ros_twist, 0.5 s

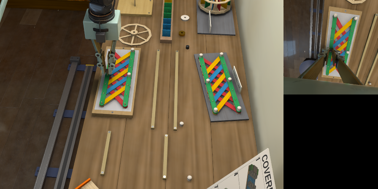R 327 701 72, 0 0 -100, 100 0 0, 13. Camera 554 -378 1079, -6 68 -73, 100 8 0

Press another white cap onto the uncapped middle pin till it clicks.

twist: {linear: {x: -0.002, y: 0.000, z: -0.022}, angular: {x: 0.00, y: 0.00, z: 0.00}}
gripper: {position: 0.000}
